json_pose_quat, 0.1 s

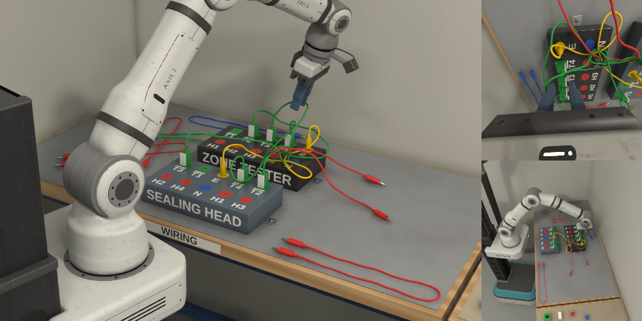R 648 52 164, -7 28 -96, -97 -26 0, 24. Base. Camera -632 -1001 805, 65 63 -43, 70 -71 2
{"arm": {"position": [0.648, 0.052, 0.164], "rotation": [0.091, -0.784, 0.603, 0.115], "gripper": 0.024}, "base": [0.000, 0.000, 0.000]}

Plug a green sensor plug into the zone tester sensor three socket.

{"arm": {"position": [0.653, 0.031, 0.163], "rotation": [0.038, -0.794, 0.605, 0.045]}}
